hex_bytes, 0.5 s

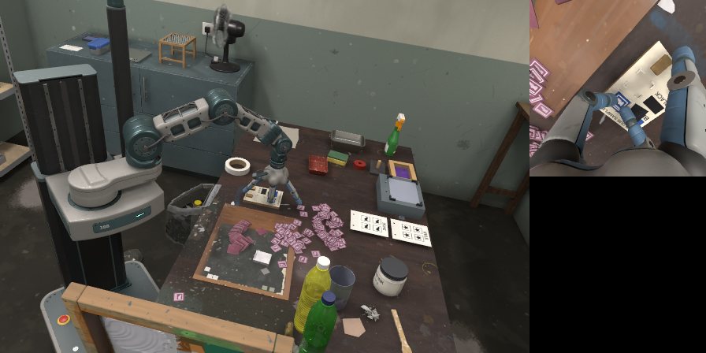R 144 979 1267, 0 100 0, 20 0 98, 13, tips 0 -14 157, 113 0 147, 0 17 157, -113 0 147. Camera 1006, 7 57 82, 99 -12 0

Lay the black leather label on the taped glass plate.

800800800800800800E0F8007B380E8708007A28008358137928007A3
